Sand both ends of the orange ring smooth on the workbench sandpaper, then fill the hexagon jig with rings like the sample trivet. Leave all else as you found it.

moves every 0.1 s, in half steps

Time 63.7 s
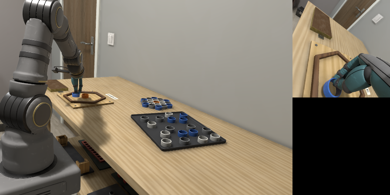C516 R429580521499600508501492600000t513534604i518543605m503542605e432498422

R504514496
R504520498
R502524498
R500520496t501506498i500495498m501499499
R502512496t500502500i500498500m500499500
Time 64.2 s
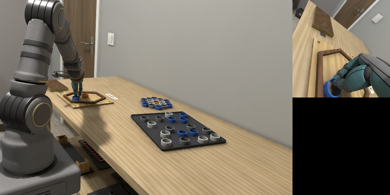C516 R429585521498600510501490600000t513534604i518543605m503542605e433499423

R502506496t500499500i500501500m500501500
Rt500499500
Rt500498499i500502499m500502499
R500500498t500497500i500503500m500503500
Rt500494500i500507500m500507500
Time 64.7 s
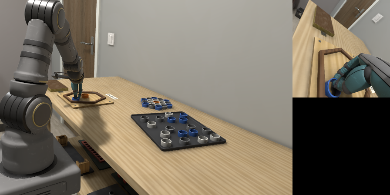C516 R429585520498600510501490600002t513531604i518546605m503545605e433499424

Rt500496500i500506500
hold
R502496500
R502482500
R504468498m500501500
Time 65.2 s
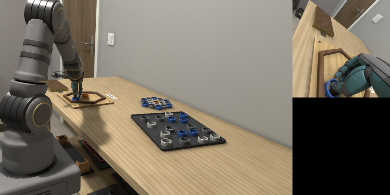C516 R429584520498600510501490600010t513528604i518551605m503550605e433499423

R515460492500506500500
R530464484500512500500
R555472474498518500500
R576480463496522500500
R599486454496526500500
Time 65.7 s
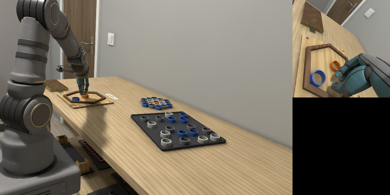C516 R438578515499600509512492599011t513528604i518551605m503551605e432497417

R609490447496526500500
R614494445496526500500
R616496442496526500500
R618498444496528500500
R616500442496528500500
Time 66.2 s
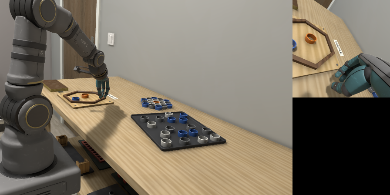C516 R463577503499600506532494595011t513528604i518551605m503551605e431496411

R616502444496528500500
R616504444496526500500
R616508444496526500500
R616510442496526500500
R616514442496526498500
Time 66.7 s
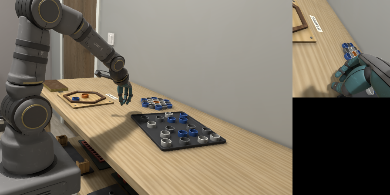C516 R488578491500600504550497586011t513528604i518551605m503551605e435496410

R616514444496528498500
R607516449496528500500
R595514455496526500500
R571514466496522500500
R549512474498518500500
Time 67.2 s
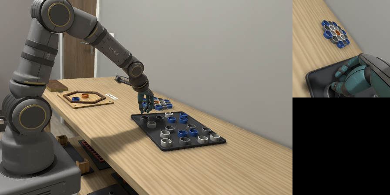C516 R509581481500600501566500575011t513528604i518551605m503551605e442497414

R527508487
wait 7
R500500500
hold
hold
R502508500
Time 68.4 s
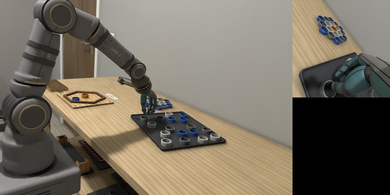C516 R511582480500600501568500573011t513528604i518551605m503551605e443498415

R502514500498502500500
R502522500
R502520500t500502500i500498500m500498500
R500518500t500504500i500496500m500496500
R500512500i500496500
